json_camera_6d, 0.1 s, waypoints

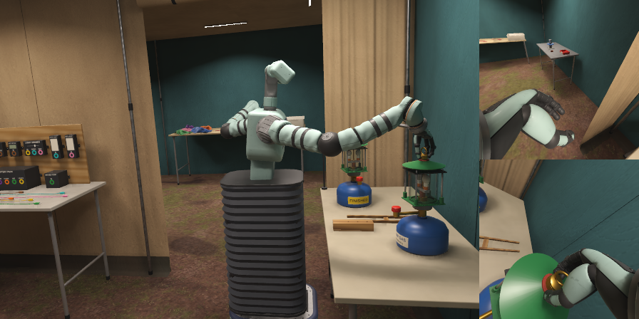R 675 -15 1359, 6 98 19, 88 -14 45, 30, tips 12 18 104, 18 60 106, 3 60 105. L 231 -214 2426, 65 74 -17, -25 0 -97, 30, tips 13 -18 104, 18 -61 105, 3 -60 105. Base. Camera 638, -7 -98 -18
{"right": {"position": [0.675, -0.015, 1.359], "rotation": [-0.466, -0.138, 0.874, 0.882, -0.144, 0.448], "gripper": 0.030, "thumb": [0.012, 0.018, 0.104], "index": [0.018, 0.060, 0.106], "middle": [0.003, 0.060, 0.105]}, "left": {"position": [0.231, -0.214, 2.426], "rotation": [0.715, -0.672, -0.190, -0.253, 0.005, -0.968], "gripper": 0.030, "thumb": [0.013, -0.018, 0.104], "index": [0.018, -0.061, 0.105], "middle": [0.003, -0.060, 0.105]}, "base": [0.000, 0.000, 0.000]}

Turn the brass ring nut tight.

{"right": {"position": [0.676, -0.015, 1.358], "rotation": [-0.585, -0.118, 0.803, 0.809, -0.161, 0.566], "gripper": 0.030, "thumb": [0.012, 0.017, 0.104], "index": [0.018, 0.060, 0.106], "middle": [0.003, 0.060, 0.105]}, "left": {"position": [0.231, -0.214, 2.426], "rotation": [0.716, -0.673, -0.186, -0.252, -0.001, -0.968], "gripper": 0.030, "thumb": [0.013, -0.018, 0.104], "index": [0.018, -0.060, 0.105], "middle": [0.003, -0.061, 0.105]}, "base": [0.000, -0.001, -0.001]}
